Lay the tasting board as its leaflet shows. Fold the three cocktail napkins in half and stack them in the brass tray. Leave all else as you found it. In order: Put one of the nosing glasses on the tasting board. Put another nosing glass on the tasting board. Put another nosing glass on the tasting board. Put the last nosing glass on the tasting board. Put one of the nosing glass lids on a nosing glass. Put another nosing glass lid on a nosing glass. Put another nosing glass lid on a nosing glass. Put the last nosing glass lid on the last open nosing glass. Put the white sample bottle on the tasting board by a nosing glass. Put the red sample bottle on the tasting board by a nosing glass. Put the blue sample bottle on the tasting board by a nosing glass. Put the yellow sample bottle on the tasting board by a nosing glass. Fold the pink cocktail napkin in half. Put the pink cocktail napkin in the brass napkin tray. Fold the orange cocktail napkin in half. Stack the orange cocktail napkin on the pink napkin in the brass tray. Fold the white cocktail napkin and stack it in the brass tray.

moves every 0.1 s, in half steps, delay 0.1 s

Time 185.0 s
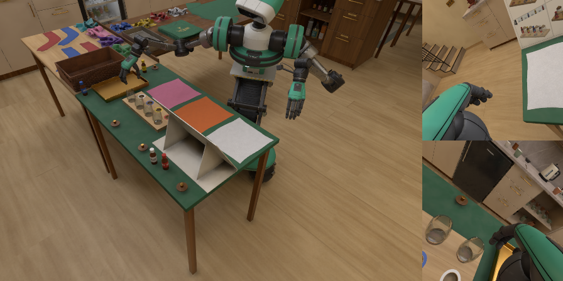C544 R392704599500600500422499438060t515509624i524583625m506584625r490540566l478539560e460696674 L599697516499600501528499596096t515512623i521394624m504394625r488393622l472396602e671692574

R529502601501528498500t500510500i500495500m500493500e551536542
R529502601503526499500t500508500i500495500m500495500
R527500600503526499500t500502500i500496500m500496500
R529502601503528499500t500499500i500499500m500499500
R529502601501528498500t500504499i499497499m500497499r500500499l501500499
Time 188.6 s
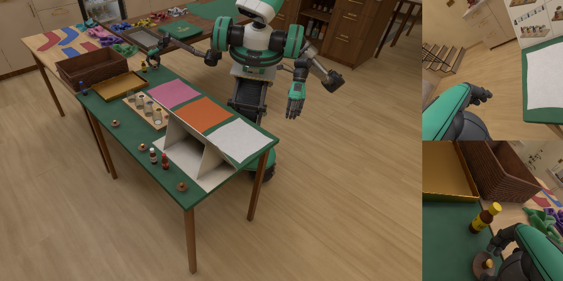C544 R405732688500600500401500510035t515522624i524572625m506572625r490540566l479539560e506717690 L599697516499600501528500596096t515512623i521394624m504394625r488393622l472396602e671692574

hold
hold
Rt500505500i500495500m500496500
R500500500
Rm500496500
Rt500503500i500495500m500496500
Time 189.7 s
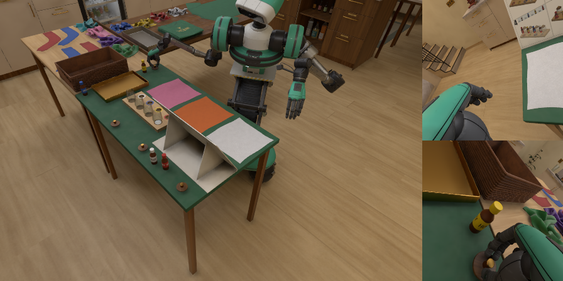C544 R405732688500600500401500510015t515531624i524560625m506562625r490540566l479539560e507717690 L599697516499600501528500596096t515512623i521394624m504394625r488393622l472396602e671692574

Rt500504500i500495500m500495500
Rt500504500i500495500m500495500
Rt500504500i500494500m500495500
Rt500499500i500499500m500495500
Rt500503499i499498499m500499499
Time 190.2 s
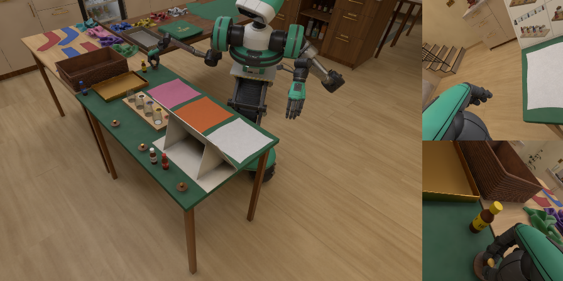C544 R405732688500600500401500510007t515533625i524554626m506556626r490540566l479539560e507717690 L599697516499600501528500596096t515512623i521394624m504394625r488393622l472396602e671692574

Rt501509497i499497498m500498498r500500498l500500498
Rr500500497
Ri499496499l501500497
Rm500497499r500500497
Rt500506499r500500497l501501497
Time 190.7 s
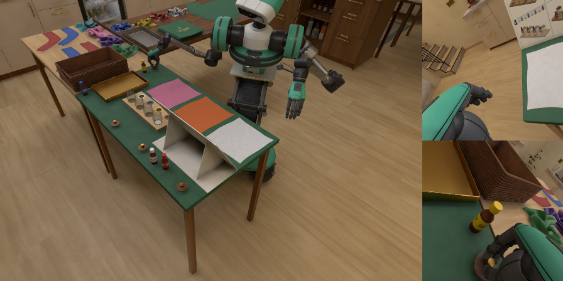C544 R405732688500600500401500510006t515535624i524554626m506557625r490540563l479539557e507717690 L599697516499600501528500596096t515512623i521394624m504394625r488393622l472396602e671692574

Rr500500497
hold
R500496500t500508498r500500497l500500498
R500490500
R500478500
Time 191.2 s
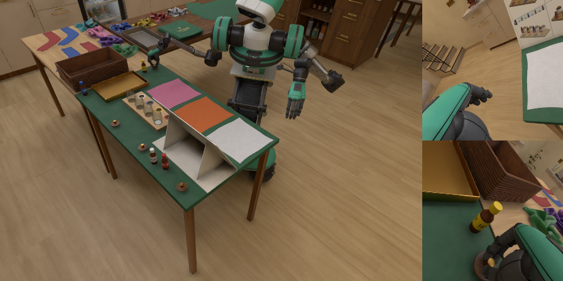C544 R405731688500600500401500510006t515535624i524554626m506557625r490540559l479540554e506717690 L599697516499600501528500596096t515512623i521394624m504394625r488393622l472396602e671692574

R500464500t501507498i499496498r500501499l500501499
R499448497
R501434494499500497500
R507426481499494497500r499501499l500501499
R516426463498484499500m500496498
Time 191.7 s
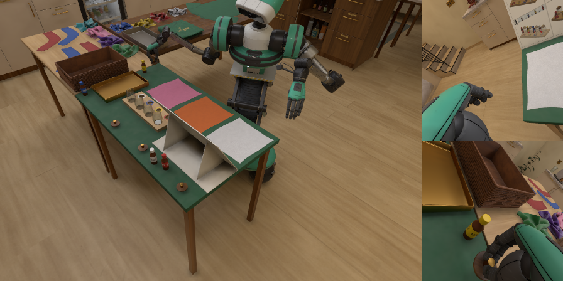C544 R405718686501600500400501509006t515535624i524554625m506557625r490541558l479541553e501714692 L599697516499600501528500596096t515512623i521394624m504394625r488393622l472396602e671692574

R523432447500478500500
R528436438500474500500t501508498i499495499r500501499l500500499
R527446431500474500500t501510497i499495498m500495498e479486507
R524456423498474499500r500501499
R521470415499476497500r500501499
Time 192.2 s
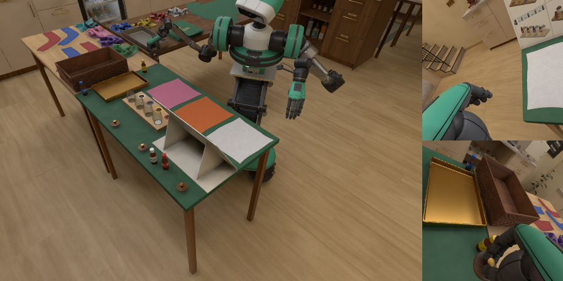C544 R412703670500600500401500488005t515535624i524554625m507556625r490542557l478542551e495711694 L599697516499600501528500596096t515512623i521394624m504394625r488393622l472396602e671692574

R517482408499476497500
R516492408498478499500
R514496407498478499500t500508498m499496498
R513498409500478500500t500506498i499496499
R513498409500478500500
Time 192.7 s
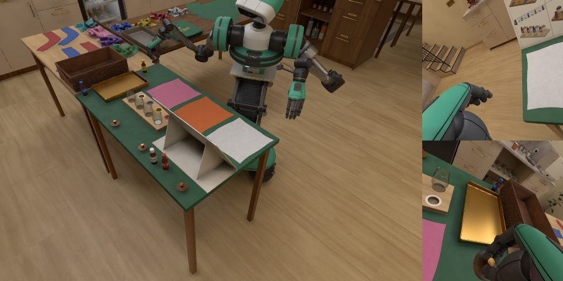C544 R417700645500600501406501467005t515535624i524554625m506556625r490543556l478542551e488710691 L599697516499600501528500596096t515512623i521394624m504394625r488393622l472396602e671692574

R513500409498478499500t501507498
R512498406498478499500r500500501
R512498406498478499500i499497499m500497499
R514498407497478501500i499496499
R513500409497478501500t500509497m500496498e461482484
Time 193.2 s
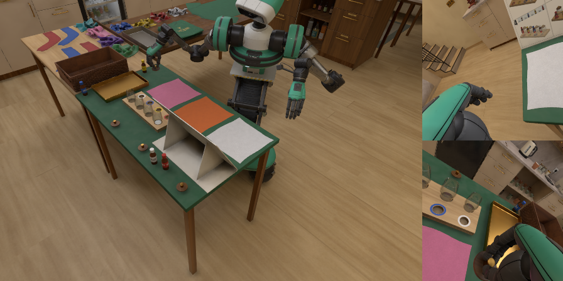C544 R420700624501600500413501451006t516535624i524554626m506556625r490543557l478542551e479708686 L599697516499600501528500596096t515512623i521394624m504394625r488393622l472396602e671692574

R513498409500478500500i498495498r500500499
R513498409500478500500
R514498407498478499500m500495498
R514498407497478501500
R514498407497480501500
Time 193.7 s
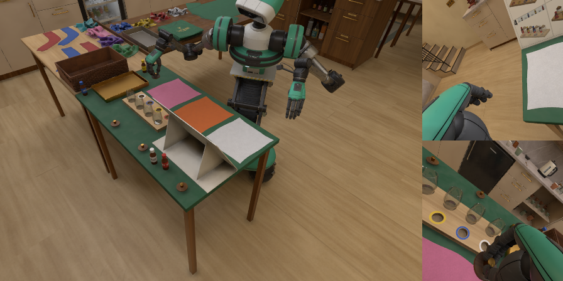C544 R424700598500600501425501433005t515535624i524554625m506556625r490543556l478542551e467701680 L599697516499600501528500596096t515512623i521394624m504394625r488393622l472396602e671692574

R514498407498480499500
R514498407498478499500
R513498409497478501500
R514498407497478501500e455448465
R514498407498478499500e454436462
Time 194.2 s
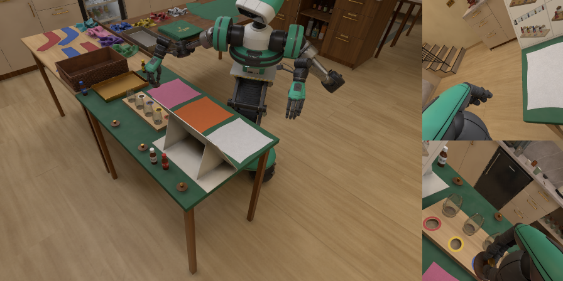C544 R428700577500600501438501422005t515535624i524554625m506556625r490543556l478542551e455691670 L599697516499600501528500596096t515512623i521394624m504394625r488393622l472396602e671692574

R515498405498478499500e456428463
R511496417496480500500e464430465
R507496439496486500500
R506496454496490500500
R507496459496490500500
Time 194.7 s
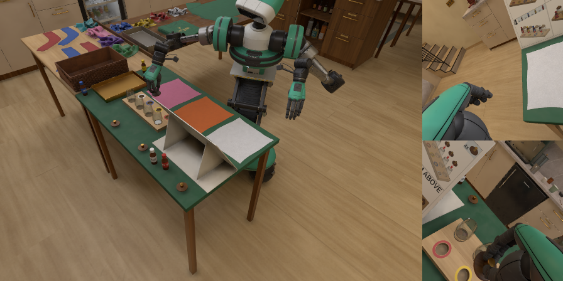C544 R431700557500600501451501413005t515535624i524554625m506556625r490543556l478542551e446673662 L599697516499600501528500596096t515512623i521394624m504394625r488393622l472396602e671692574

R506498461498490499500e488454479
R503498457498490499500e496510458
R506498445498490499500
R509502435498488499500
R506504432500490500500
